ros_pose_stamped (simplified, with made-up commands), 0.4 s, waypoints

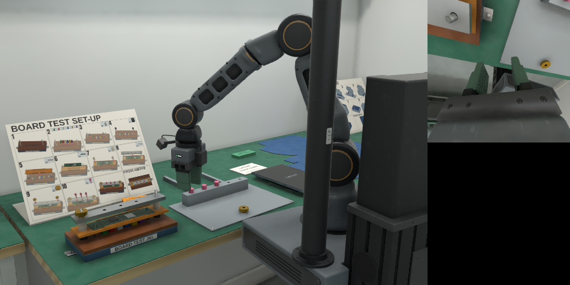R 311 281 928, 0 0 -100, 56 -83 0, 44. Base. Camera -693 756 1322, 85 -47 -25, -48 -88 -1
pose: {position: {x: 0.3113, y: 0.2811, z: 0.9278}, orientation: {x: -0.957, y: -0.290, z: -0.001, w: 0.002}}
gripper: {position: 0.0439}
base: {forward: 0.0000, left: 0.0000, turn_left: 0.000}

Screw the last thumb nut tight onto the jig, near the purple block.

pose: {position: {x: 0.3088, y: 0.1557, z: 0.8935}, orientation: {x: -0.866, y: -0.499, z: 0.000, w: 0.001}}
base: {forward: 0.0001, left: 0.0000, turn_left: 0.000}
